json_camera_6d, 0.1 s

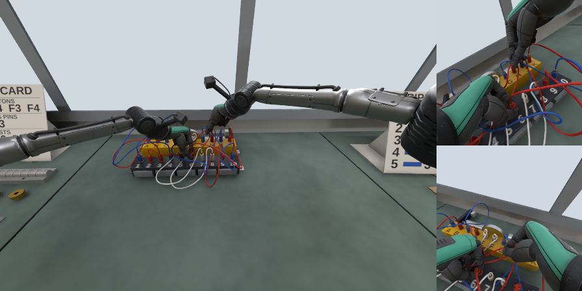R -37 -58 577, -50 72 48, -5 -58 81, 0, tips 16 40 126, 17 49 125, 7 45 62, -10 43 56, -22 42 51. L -99 25 575, 32 79 52, -22 60 -77, 6, tips 15 -27 125, 17 -51 125, 6 -45 64, -10 -43 57, -22 -42 52. Base. Camera 429, 1 -82 -58
{"right": {"position": [-0.037, -0.058, 0.577], "rotation": [-0.863, -0.388, -0.324, -0.045, -0.579, 0.814], "gripper": 0.000, "thumb": [0.016, 0.040, 0.126], "index": [0.017, 0.049, 0.125], "middle": [0.007, 0.045, 0.062], "ring": [-0.010, 0.043, 0.056], "little": [-0.022, 0.042, 0.051]}, "left": {"position": [-0.099, 0.025, 0.575], "rotation": [0.921, -0.132, -0.365, -0.220, 0.598, -0.771], "gripper": 0.006, "thumb": [0.015, -0.027, 0.125], "index": [0.017, -0.051, 0.125], "middle": [0.006, -0.045, 0.064], "ring": [-0.010, -0.043, 0.057], "little": [-0.022, -0.042, 0.052]}, "base": [0.000, 0.000, 0.000]}

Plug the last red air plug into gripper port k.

{"right": {"position": [-0.037, -0.058, 0.578], "rotation": [-0.863, -0.388, -0.324, -0.045, -0.579, 0.814], "gripper": 0.000, "thumb": [0.017, 0.060, 0.119], "index": [0.020, 0.034, 0.118], "middle": [0.007, 0.045, 0.063], "ring": [-0.010, 0.044, 0.055], "little": [-0.021, 0.041, 0.051]}, "left": {"position": [-0.099, 0.026, 0.576], "rotation": [0.916, -0.145, -0.375, -0.219, 0.601, -0.769], "gripper": 0.000, "thumb": [0.015, -0.041, 0.122], "index": [0.019, -0.041, 0.122], "middle": [0.006, -0.045, 0.064], "ring": [-0.010, -0.043, 0.057], "little": [-0.021, -0.042, 0.052]}, "base": [0.000, 0.000, 0.000]}
